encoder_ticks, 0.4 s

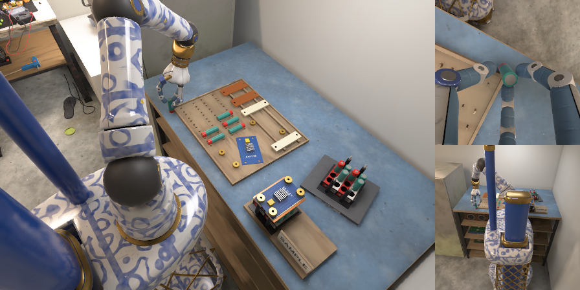R joints -64 48 -28 90 37 68 -64, 339 367 905, -35 1 -94, 9 100 -3, 27, tips 0 -25 146, 17 11 146, -16 10 146. Torso joints 567. Base. Camera 16 -317 1597, 38 48 -79, 79 -61 2
1323,2595,1730,3072,2474,2820,1315,27,0,-25,146,17,11,146,-16,10,146,567,0,0,2048

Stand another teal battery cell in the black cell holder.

1136,2506,1630,3234,2421,2591,1381,24,0,-20,147,16,9,146,-16,9,147,568,0,0,2048
